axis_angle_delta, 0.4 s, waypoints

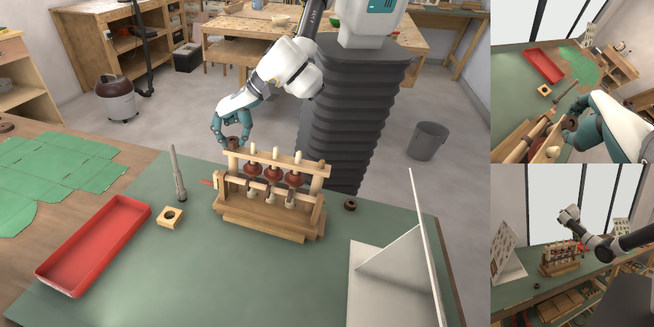R 509 -463 236, 1 0 -100, -12 -99 0, 26, tips 15 26 124, 24 66 126, 6 68 125, -10 43 56, -22 42 51. Base. Camera 1037 -430 607, -76 0 -65, -1 100 1

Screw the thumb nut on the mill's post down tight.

position: -0.1 0.0 -0.1; rotation: 0.01 0.05 -1.00 18.1; gripper: 2.9; thumb: 0.0 -0.2 0.0; index: 0.0 0.2 0.0; middle: 0.0 0.2 0.0; ring: 0.0 0.0 0.0; little: 0.0 0.0 0.0
base: 0.0 0.0 0.0
